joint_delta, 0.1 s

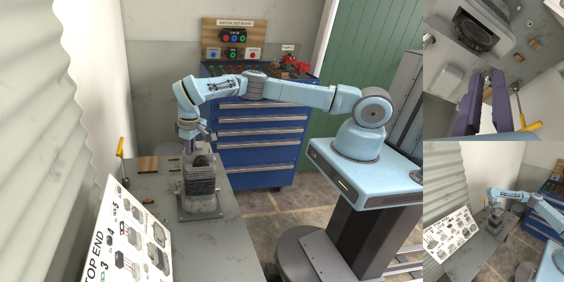R joints 36 89 98 79 131 -121 -57, 672 -13 251, 0 0 -100, 63 78 0, 12. Torso joints 575. Camera 745 663 691, -18 -84 -51, -98 18 5

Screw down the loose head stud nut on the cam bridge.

R504458443497512571726488 T498
